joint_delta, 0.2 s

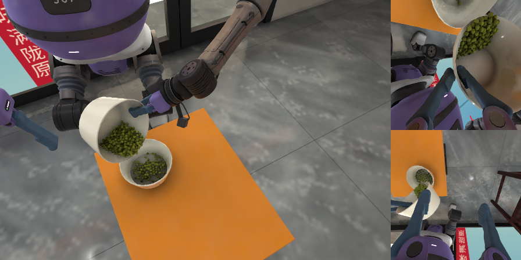R joints 81 15 -78 73 79 -97 57, 562 -69 773, 0 0 -100, 0 -100 0, 100. L joints 49 50 -80 97 117 -51 77, 391 122 613, -20 -77 -60, 87 -43 26, 5. Torso joints 58. Camera 834 185 1159, -53 12 -84, 21 98 1

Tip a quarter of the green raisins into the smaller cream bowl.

R500501500501500500500500 L536514461563383548587495
